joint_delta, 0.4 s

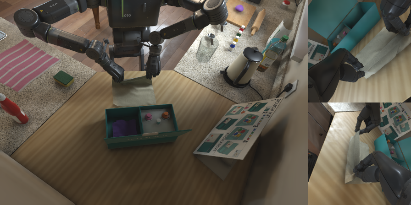R joints 84 61 -101 128 73 -44 8, 342 -140 82, -2 -3 -100, 45 89 -4, 0, tips 15 43 125, 27 48 125, 6 51 126, -10 43 56, -22 42 51. L joints 111 20 -128 131 45 -61 112, 352 38 90, -4 1 -100, -96 27 4, 0, tips 14 -36 125, 22 -49 125, 6 -46 125, -10 -43 56, -22 -42 51. Torso joints 394. Base. Camera 1045 -199 988, -49 22 -85, 22 97 12

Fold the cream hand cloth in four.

R507456504430564489423500t504529486i492486494m499485491r500500500l500500500 L492511502430554547431500t504467485i498515493m498513491r500500500l501501500 T499 B500500500
